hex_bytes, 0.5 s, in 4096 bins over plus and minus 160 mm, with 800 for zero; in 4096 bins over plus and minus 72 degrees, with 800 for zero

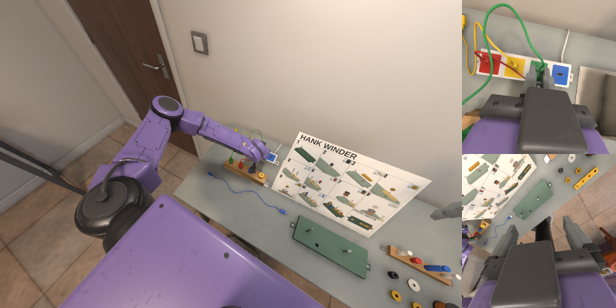R 455 328 33, 0 100 0, 48 0 -88, 94. L 157 645 467, 31 77 56, 87 1 -49, 15. Base. Camera 712, 0 82 57, 100 0 0

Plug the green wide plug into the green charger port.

8008008008008008000007A780D8777F07F2805FF4800800800
